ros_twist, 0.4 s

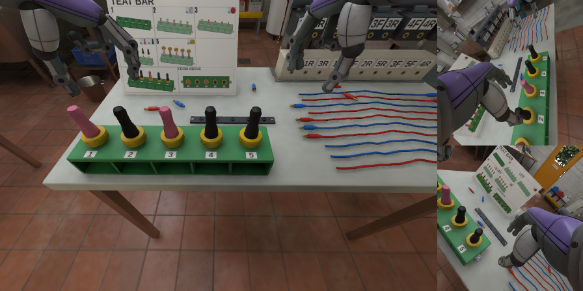R 465 -151 1037, 0 0 -100, 93 37 0, 59, tips 15 10 124, 24 84 125, 6 84 125, -10 40 66. L 450 181 1033, 0 1 -100, -59 81 1, 72, tips 15 -3 124, 23 -90 125, 6 -91 125, -10 -40 66. Base. Head 0 50. Camera 197 0 1171, 64 0 -77, 0 -100 0

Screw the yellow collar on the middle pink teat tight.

right_twist: {linear: {x: 0.000, y: 0.000, z: 0.000}, angular: {x: 0.00, y: 0.00, z: 0.00}}
right_gripper: {position: 0.060}
right_thumb: {thumb_x: 0.000, thumb_y: 0.000, thumb_z: 0.000}
right_index: {index_x: 0.000, index_y: 0.000, index_z: 0.000}
right_middle: {middle_x: 0.000, middle_y: 0.000, middle_z: 0.000}
right_ring: {ring_x: 0.000, ring_y: 0.000, ring_z: 0.000}
left_twist: {linear: {x: -0.003, y: 0.018, z: 0.009}, angular: {x: -0.01, y: 0.00, z: 0.32}}
left_gripper: {position: 0.072}
left_thumb: {thumb_x: 0.000, thumb_y: 0.000, thumb_z: 0.000}
left_index: {index_x: 0.000, index_y: 0.000, index_z: 0.000}
left_middle: {middle_x: 0.000, middle_y: 0.000, middle_z: 0.000}
left_ring: {ring_x: 0.000, ring_y: 0.000, ring_z: 0.000}
cmd_vel: {linear: {x: 0.000, y: 0.000}, angular: {z: 0.000}}
head: {pan: 0.00, tilt: 0.00}
